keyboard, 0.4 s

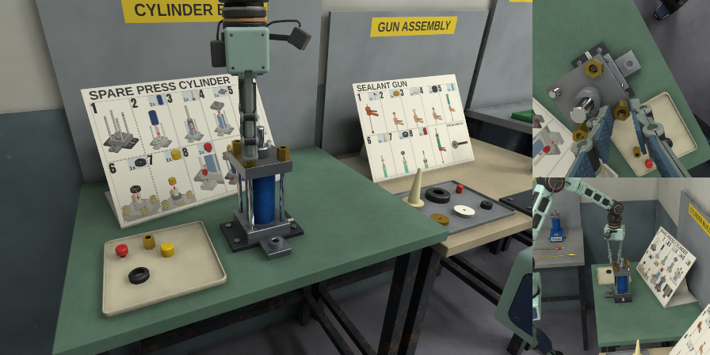R -31 196 532, 0 100 0, 12 0 -99, 25. Base. Camera 400, 0 44 90, 100 1 0

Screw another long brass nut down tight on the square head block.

> f1 q1
